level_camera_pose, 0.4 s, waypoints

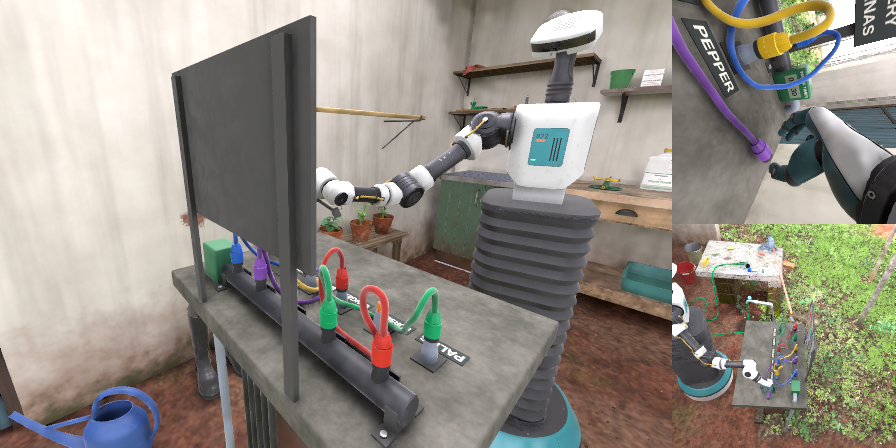R -183 302 871, -50 81 29, -58 -7 -81, 45, tips 15 17 124, 24 77 125, 6 77 125, -10 40 66, -21 39 59. Base. Camera 358, 1 29 96, 100 -2 0
R454575468450581529442493419045t500500500i500500500m500500500r500500500l500500500 B500500500

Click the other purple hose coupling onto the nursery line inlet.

R454586467449581531441493420029t500507499i499496501m500496500
